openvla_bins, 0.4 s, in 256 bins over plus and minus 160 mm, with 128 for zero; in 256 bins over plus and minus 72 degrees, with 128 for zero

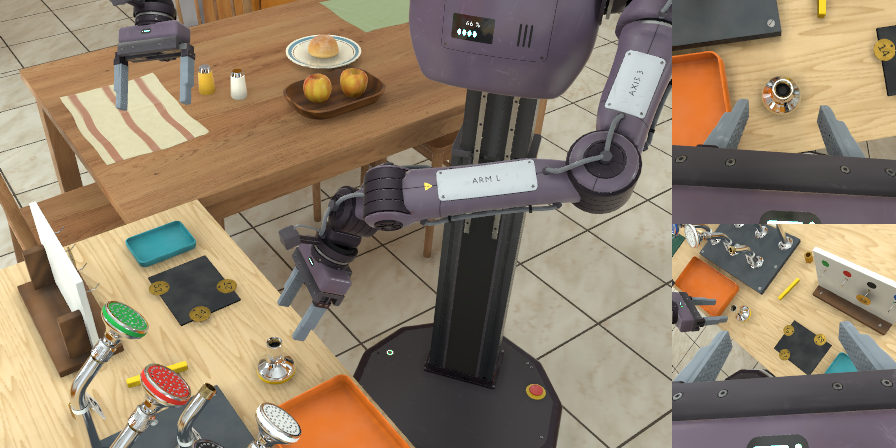R -299 -203 1238, 0 100 -9, -94 3 33, 110. L -68 146 1203, -47 79 40, -34 -58 74, 70. Camera 972, 0 -79 -62

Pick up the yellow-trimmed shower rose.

128 128 128 128 128 128 255 110 160 144 128 128 128 116
